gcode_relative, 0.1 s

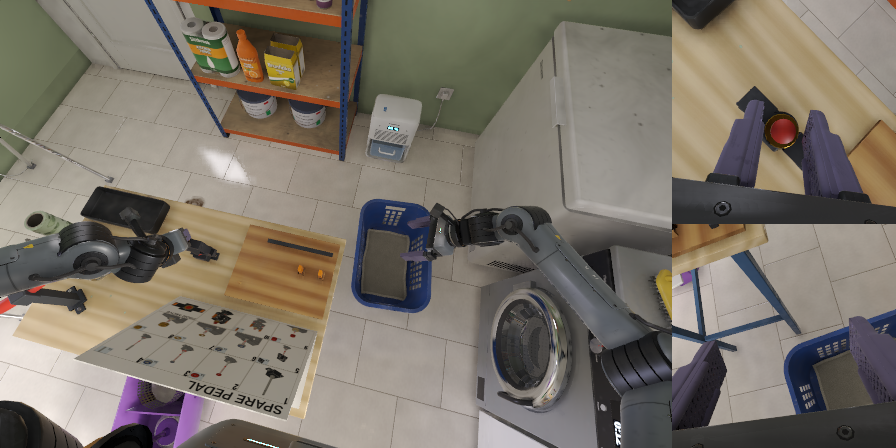R 498 -136 94, -3 65 -76, 99 -8 -11, 94. L 342 464 162, 43 31 -85, 58 -81 0, 32. Base. Camera 214 13 844, 35 8 -93, 23 -97 0

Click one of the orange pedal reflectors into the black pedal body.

T2 G91 G1 X0.2 Y-1.1 Z5.1
